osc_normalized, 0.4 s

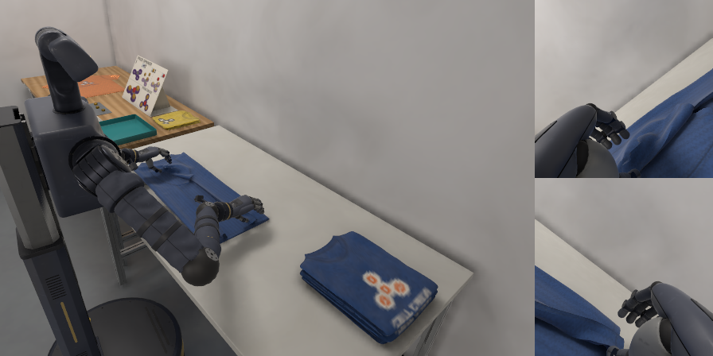R 545 -155 46, 55 6 -83, 82 11 56, 39, tips 15 20 125, 21 74 125, 4 74 125, -12 75 122, -28 77 110. L 392 334 52, 56 8 -83, -82 -10 -56, 42, tips 15 -18 124, 21 -75 125, 4 -75 125, -13 -75 121, -28 -78 109. Base. Camera -37 -1074 876, 49 70 -52, 83 -55 5

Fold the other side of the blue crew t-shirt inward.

[-0.051, -0.005, 0.016, -0.001, 0.051, -0.001, -0.06, -0.001, -0.009, 0.001, 0.000, 0.014, 0.000, 0.000, 0.014, 0.000, 0.000, 0.013, 0.000, 0.006, 0.009, 0.001, -0.017, -0.006, 0.011, -0.008, 0.034, 0.000, -0.07, 0.006, 0.009, 0.000, 0.000, -0.010, 0.000, 0.000, -0.010, 0.000, 0.000, -0.011, 0.000, -0.001, -0.011, 0.000, 0.000, 0.000, 0.000]
